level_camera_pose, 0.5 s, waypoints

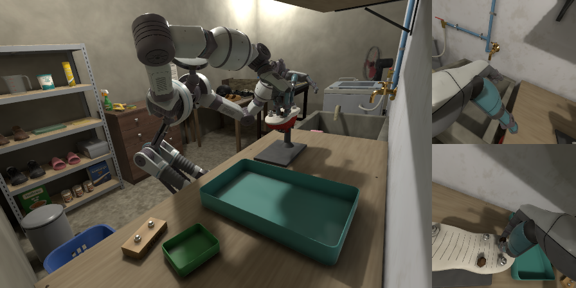R 254 244 907, 0 100 -1, 55 -1 -83, 1, tips 22 44 152, 24 77 155, 9 54 88. L 513 245 1363, 1 68 -73, -100 3 2, 119, tips 21 13 152, 30 -130 154, 6 -130 154. Camera 467, -3 37 93, 100 8 0
R564561477500600499555499417001t500500500i500500500m500500500 L628561591501568427400503502119t500500500i500500500m500500500

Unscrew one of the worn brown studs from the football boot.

R564560477501600500600499493000t500505499i501493498m500500492
